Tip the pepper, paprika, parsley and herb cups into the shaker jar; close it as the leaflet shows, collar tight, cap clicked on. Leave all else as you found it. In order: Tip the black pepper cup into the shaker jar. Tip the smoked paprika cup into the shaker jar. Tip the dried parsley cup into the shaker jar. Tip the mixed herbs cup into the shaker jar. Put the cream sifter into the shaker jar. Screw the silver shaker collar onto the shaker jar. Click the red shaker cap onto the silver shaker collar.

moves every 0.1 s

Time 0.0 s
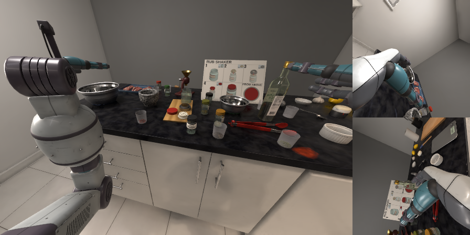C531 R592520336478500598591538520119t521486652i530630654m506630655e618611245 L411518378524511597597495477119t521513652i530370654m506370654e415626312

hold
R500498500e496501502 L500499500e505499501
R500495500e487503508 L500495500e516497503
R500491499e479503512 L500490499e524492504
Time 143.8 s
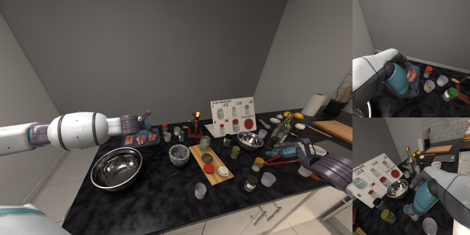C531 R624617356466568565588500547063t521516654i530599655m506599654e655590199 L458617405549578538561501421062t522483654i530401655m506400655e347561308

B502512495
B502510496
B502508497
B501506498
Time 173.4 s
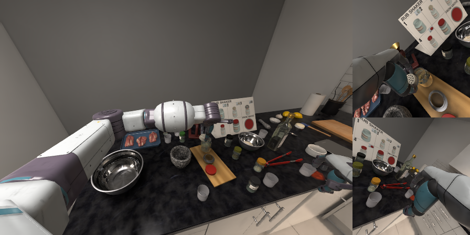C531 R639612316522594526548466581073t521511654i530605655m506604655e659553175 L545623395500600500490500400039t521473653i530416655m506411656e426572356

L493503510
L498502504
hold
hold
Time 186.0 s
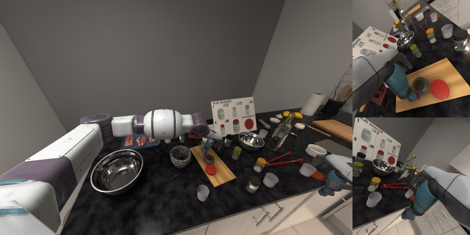C531 R639612316522594526548466581096t521500654i530616655m506616655e658553174 L552637377500600501411500454087t522496653i530389655m506389654e414577353

R494501504502501503500 L500509497
R486504510504502506500 L500504499
R475506519507503510500
R466509526509504514500
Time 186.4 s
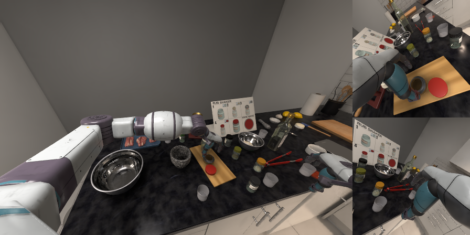C531 R633613321515594531554466577096t521500654i530616655m506616655e659555180 L552640377500600500409500459087t522496653i530389655m506389654e414577353

R459511530510505517500e503511537
R456512533511506518500e503514540
R454512533512506518500e500518543
R454514532512506519500e498523543
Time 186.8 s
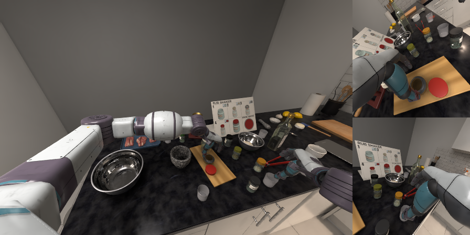C531 R617618333497590544567469568096t521500654i530616655m506616655e660561196 L553640377500600500409500459087t522496653i530389655m506389654e414577352

R454512533513506519500e495526543
R454513533512506519500e492530543
R454512533512506519500e489533543
R453514532512506519500e486537543
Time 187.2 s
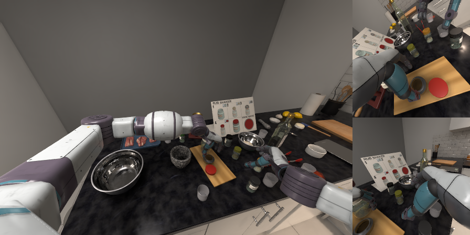C531 R594623350476575562581480555096t521500654i530616655m506616655e658573215 L553640377500600500409500459087t522496653i530389655m506389654e414577353

R453515532513506518500e482541542
R454513532513506518500e478542540
R458512530511506517500e475541535
R464512525509505514500e475539528 L500501499
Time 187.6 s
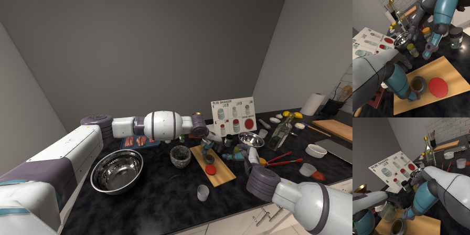C531 R575628365465555576589494545096t521500654i530616655m506616655e649591232 L552641377500600500409500459087t522496653i530389655m506389654e414578352

R474507518507503510500e479536516
R485506510505502506500e484531505
R495503504e491518500
R499499500501501501500
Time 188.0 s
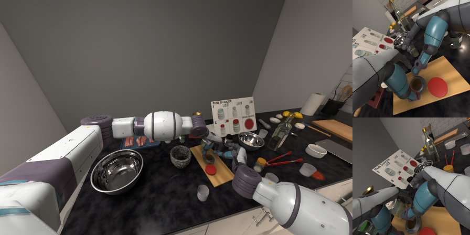C531 R567630370463546581591500542096t521500654i530616655m506616655e642602237 L552640376500600500409500459087t522496653i530389655m506389654e414577352

R500500499
hold
hold
hold
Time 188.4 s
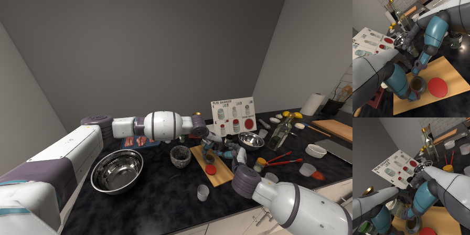C531 R567630370463545581591500541096t521500654i530616655m506616655e642603237 L553641377500600500409500459087t522496653i530389655m506389654e414578352

L499505499
L499512498
L498521498
L498526498
